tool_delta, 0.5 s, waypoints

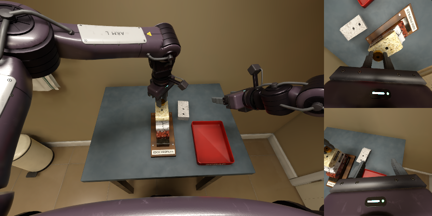R 247 430 376, -25 71 66, 93 0 36, 78. L -2 481 393, 0 100 0, -61 0 -79, 29. Base. Head -2 53. Camera 634, 0 80 60, 100 0 0

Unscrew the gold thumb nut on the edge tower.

R500500500 L499500500500500373471 B500500500
